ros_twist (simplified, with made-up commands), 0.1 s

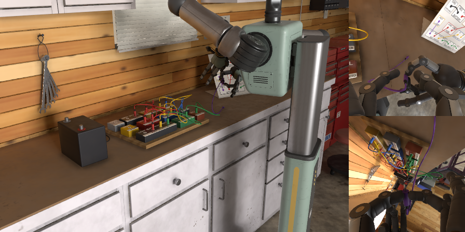R 362 -269 191, 46 78 -42, -83 21 -52, 6, tips 0 -14 129, 23 78 145, 0 10 129, -23 77 145. L 378 -244 261, 32 -58 -75, -45 -79 42, 25, tips 0 22 145, 23 -103 129, 0 -21 147, -23 -102 129. Base. Camera -320 1440 658, 47 -82 -33, -87 -49 -2

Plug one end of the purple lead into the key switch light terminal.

right_twist: {linear: {x: 0.000, y: 0.000, z: 0.000}, angular: {x: 0.00, y: 0.00, z: 0.00}}
right_gripper: {position: 0.000}
right_thumb: {thumb_x: 0.000, thumb_y: 0.000, thumb_z: 0.000}
right_index: {index_x: 0.000, index_y: 0.000, index_z: 0.000}
right_middle: {middle_x: 0.000, middle_y: 0.000, middle_z: 0.000}
right_ring: {ring_x: 0.000, ring_y: 0.000, ring_z: 0.000}
left_twist: {linear: {x: 0.000, y: 0.000, z: 0.000}, angular: {x: 0.00, y: 0.00, z: 0.00}}
left_gripper: {position: 0.024}
left_thumb: {thumb_x: 0.000, thumb_y: 0.000, thumb_z: 0.000}
left_index: {index_x: 0.000, index_y: 0.000, index_z: 0.000}
left_middle: {middle_x: 0.000, middle_y: 0.000, middle_z: 0.000}
left_ring: {ring_x: 0.000, ring_y: 0.000, ring_z: 0.000}
cmd_vel: {linear: {x: 0.000, y: 0.000}, angular: {z: 0.00}}
